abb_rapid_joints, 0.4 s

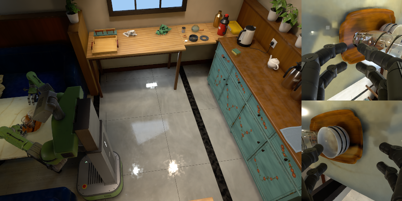R joints 51 72 13 5 88 -145 107, 514 -552 850, 13 58 -81, -4 -81 -59, 90, tips 19 -53 146, 18 53 147, -18 52 147, -18 -53 146. L joints -32 26 66 13 63 -104 155, 538 -241 850, -2 -58 -82, -4 -81 58, 15, tips 18 16 146, 18 -15 147, -18 -15 147, -18 15 147. Torso joints 534. Base. Camera -444 775 2312, -9 -63 -77, -99 14 0
T_ROB_R: MoveAbsJ [51.3,72.3,13.1,4.6,87.7,-144.9,106.9], vmax, fine, tool0;
T_ROB_R: g_MoveTo 89.9;
T_ROB_R: Set_thumb [18.8,-53.3,146.5];
T_ROB_R: Set_index [18.4,52.7,146.9];
T_ROB_R: Set_middle [-18.4,52.5,146.7];
T_ROB_R: Set_ring [-18.4,-53.0,146.5];
T_ROB_L: MoveAbsJ [-32.3,26.2,65.8,13.2,62.8,-104.0,155.4], vmax, fine, tool0;
T_ROB_L: g_MoveTo 15.2;
T_ROB_L: Set_thumb [18.4,15.7,146.3];
T_ROB_L: Set_index [18.4,-15.5,146.7];
T_ROB_L: Set_middle [-18.4,-15.2,146.6];
T_ROB_L: Set_ring [-18.4,15.4,146.7];
Set_torso [534.1];
Set_base [0.0,0.0,0.0];

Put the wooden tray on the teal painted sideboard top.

T_ROB_R: MoveAbsJ [51.3,72.6,14.0,3.9,88.4,-145.7,107.7], vmax, fine, tool0;
T_ROB_R: g_MoveTo 90.5;
T_ROB_R: Set_thumb [18.8,-54.0,146.4];
T_ROB_R: Set_index [18.4,53.0,146.9];
T_ROB_R: Set_middle [-18.4,53.4,146.7];
T_ROB_R: Set_ring [-18.4,-53.2,146.4];
T_ROB_L: MoveAbsJ [-32.3,26.4,66.1,13.7,63.3,-105.1,156.3], vmax, fine, tool0;
T_ROB_L: g_MoveTo 15.7;
T_ROB_L: Set_thumb [18.4,15.8,146.1];
T_ROB_L: Set_index [18.4,-15.8,146.8];
T_ROB_L: Set_middle [-18.4,-15.1,146.5];
T_ROB_L: Set_ring [-18.4,15.0,146.3];
Set_torso [502.8];
Set_base [0.2,0.1,0.0];
